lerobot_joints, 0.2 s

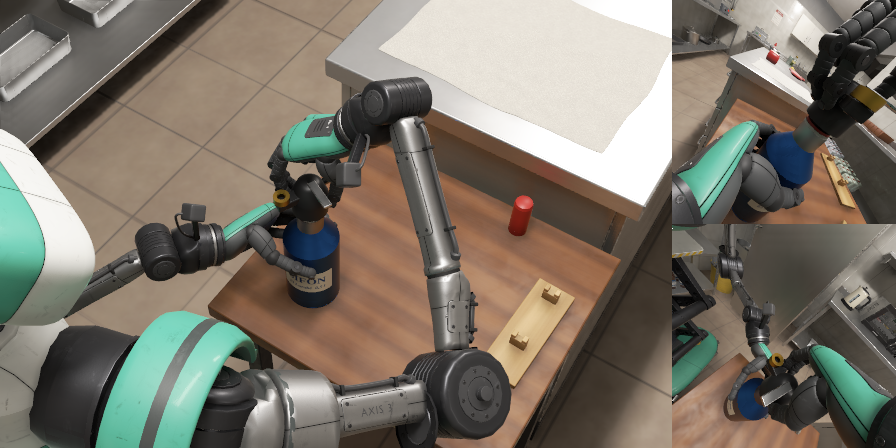R joints 55 49 -25 107 96 -97 -41, 449 -184 222, 0 0 -100, 6 100 0, 42, tips 15 18 124, 24 75 125, 6 75 125, -10 43 56, -22 42 51. L joints 18 6 -45 104 20 -32 71, 447 -192 101, -1 -95 -31, -100 1 0, 69, tips 16 -6 124, 21 -89 125, 4 -91 125, -12 -92 121, -27 -89 109. Torso joints 230. Camera -235 -449 1135, 57 19 -80, 31 -95 0
{"right_j1.pos": 54.6, "right_j2.pos": 48.8, "right_j3.pos": -25.5, "right_j4.pos": 107.3, "right_j5.pos": 96.4, "right_j6.pos": -96.7, "right_j7.pos": -40.7, "right_grip.pos": 43, "right_thumb_x.pos": 15.2, "right_thumb_y.pos": 18.5, "right_thumb_z.pos": 124.2, "right_index_x.pos": 23.9, "right_index_y.pos": 74.9, "right_index_z.pos": 125.3, "right_middle_x.pos": 6.5, "right_middle_y.pos": 75.3, "right_middle_z.pos": 125.2, "right_ring_x.pos": -9.7, "right_ring_y.pos": 42.9, "right_ring_z.pos": 55.9, "right_little_x.pos": -21.7, "right_little_y.pos": 41.7, "right_little_z.pos": 51.2, "left_j1.pos": 18.1, "left_j2.pos": 6.4, "left_j3.pos": -44.9, "left_j4.pos": 104.3, "left_j5.pos": 20.4, "left_j6.pos": -31.6, "left_j7.pos": 70.8, "left_grip.pos": 72, "left_thumb_x.pos": 16.2, "left_thumb_y.pos": -5.8, "left_thumb_z.pos": 124.1, "left_index_x.pos": 21.1, "left_index_y.pos": -88.8, "left_index_z.pos": 125.2, "left_middle_x.pos": 4.1, "left_middle_y.pos": -90.9, "left_middle_z.pos": 125.1, "left_ring_x.pos": -12.3, "left_ring_y.pos": -91.6, "left_ring_z.pos": 121.4, "left_little_x.pos": -26.7, "left_little_y.pos": -89.3, "left_little_z.pos": 109.1, "t1.pos": 229.5}

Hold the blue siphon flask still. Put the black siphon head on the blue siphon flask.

{"right_j1.pos": 53.2, "right_j2.pos": 48.7, "right_j3.pos": -26.0, "right_j4.pos": 107.1, "right_j5.pos": 95.6, "right_j6.pos": -95.8, "right_j7.pos": -41.5, "right_grip.pos": 28, "right_thumb_x.pos": 19.2, "right_thumb_y.pos": 55.4, "right_thumb_z.pos": 111.2, "right_index_x.pos": 21.2, "right_index_y.pos": 54.9, "right_index_z.pos": 120.3, "right_middle_x.pos": 6.3, "right_middle_y.pos": 57.3, "right_middle_z.pos": 119.2, "right_ring_x.pos": -9.9, "right_ring_y.pos": 42.4, "right_ring_z.pos": 56.2, "right_little_x.pos": -21.3, "right_little_y.pos": 41.5, "right_little_z.pos": 51.4, "left_j1.pos": 18.2, "left_j2.pos": 6.4, "left_j3.pos": -44.9, "left_j4.pos": 104.1, "left_j5.pos": 20.7, "left_j6.pos": -31.5, "left_j7.pos": 70.8, "left_grip.pos": 57, "left_thumb_x.pos": 15.4, "left_thumb_y.pos": -54.9, "left_thumb_z.pos": 112.1, "left_index_x.pos": 20.1, "left_index_y.pos": -62.1, "left_index_z.pos": 122.4, "left_middle_x.pos": 3.9, "left_middle_y.pos": -75.1, "left_middle_z.pos": 123.1, "left_ring_x.pos": -11.7, "left_ring_y.pos": -84.2, "left_ring_z.pos": 121.5, "left_little_x.pos": -27.1, "left_little_y.pos": -88.1, "left_little_z.pos": 109.8, "t1.pos": 229.4}
